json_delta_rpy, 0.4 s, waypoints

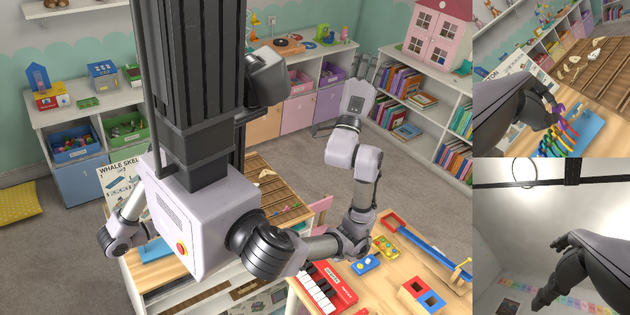R 461 -76 909, 87 49 4, -2 -3 100, 96, tips 15 -12 123, 26 105 124, 5 106 125, -16 106 122, -40 102 103. L 219 366 203, 6 -2 -100, -51 -86 -1, 2, tips 14 -34 124, 21 -57 125, 5 -45 63, -12 -42 56, -28 -40 51. Base. Camera -365 -600 1388, 48 60 -64, 79 -62 2

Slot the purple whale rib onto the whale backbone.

{"right": {"thumb": {"thumb_x": 0.0, "thumb_y": 0.1, "thumb_z": 0.0}, "index": {"index_x": 0.0, "index_y": -0.1, "index_z": 0.0}, "ring": {"ring_x": 0.0, "ring_y": -0.1, "ring_z": 0.0}}, "left": {"position": {"x": -81.6, "y": 21.6, "z": -1.6}, "rotation": {"roll": 1.3, "pitch": 1.0, "yaw": 21.3}, "grip": 0.00, "thumb": {"thumb_x": 1.7, "thumb_y": -10.5, "thumb_z": -3.1}, "index": {"index_x": -1.0, "index_y": 10.3, "index_z": -4.0}, "middle": {"middle_x": 0.0, "middle_y": 0.0, "middle_z": -0.1}, "ring": {"ring_x": 0.2, "ring_y": 0.8, "ring_z": 0.5}, "little": {"little_x": 0.2, "little_y": -0.1, "little_z": -0.1}}, "base": {"forward": 0.1, "left": 0.0, "turn_left": 0.0}}
